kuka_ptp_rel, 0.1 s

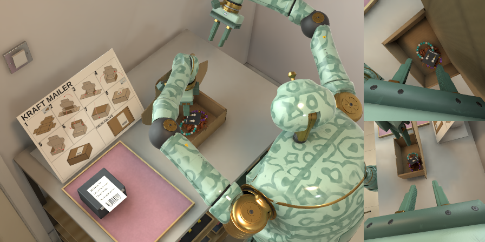R joints 124 41 -108 59 -75 105 -107, 615 -259 265, -2 56 -83, 100 2 -1, 36. L joints 118 3 -105 71 -99 98 -103, 546 -24 158, -1 -3 -100, 68 -73 1, 56. Torso joints 238. Base. Camera -130 735 1463, 40 -43 -81, -74 -68 0

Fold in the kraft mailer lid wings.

R: PTP_REL {A1 1.30, A2 -2.26, A3 -1.80, A4 0.93, A5 -3.04, A6 0.21, A7 2.24}
R: GRIP(39.3)
L: PTP_REL {A1 1.21, A2 3.55, A3 0.45, A4 2.48, A5 0.39, A6 0.78, A7 4.43}
L: GRIP(51.1)
